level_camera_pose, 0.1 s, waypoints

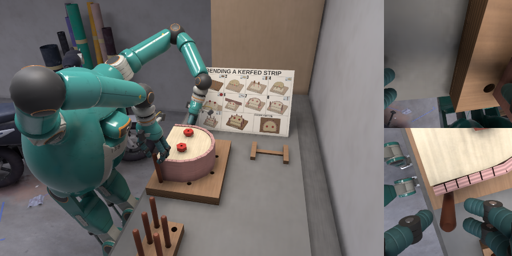R -157 562 728, 3 100 9, 88 2 -47, 31, tips 0 -24 145, 12 25 146, -12 23 146. L -56 675 1050, -34 92 -19, -14 -26 -96, 111, tips 0 66 146, 12 -63 146, -12 -63 146. Base. Camera 739, -3 53 85, 100 6 0
R461641432503600509588502453031t500500500i500500500m500500500 L486669512466592481486474404111t500500500i500500500m500500500 B500500500

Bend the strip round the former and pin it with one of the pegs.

R461639432502600510588503453032i500499500 L486669511466592481484474405126t500514495i500500501m500500501
